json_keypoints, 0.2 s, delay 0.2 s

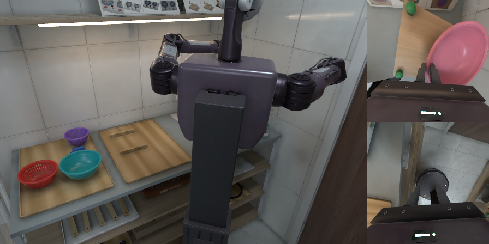R 340 -124 162, 0 -1 -100, -45 -89 0, 42. L 654 43 289, 20 -25 -95, 58 -75 32, 11. Base. Camera -739 -52 823, 85 21 -48, 25 -97 2
{"right": {"points": [339.0, -122.9, 282.0, 353.5, -95.8, 161.9, 325.6, -151.2, 162.0]}, "left": {"points": [629.6, 72.2, 402.5, 662.8, 30.9, 293.7, 644.6, 54.4, 283.8]}, "base": [0.0, 0.0, 0.000]}

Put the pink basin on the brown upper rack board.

{"right": {"points": [338.8, -122.9, 282.0, 353.3, -95.7, 162.0, 325.4, -151.1, 162.1]}, "left": {"points": [628.5, 72.4, 397.1, 658.7, 35.2, 286.7, 647.1, 50.1, 280.3]}}
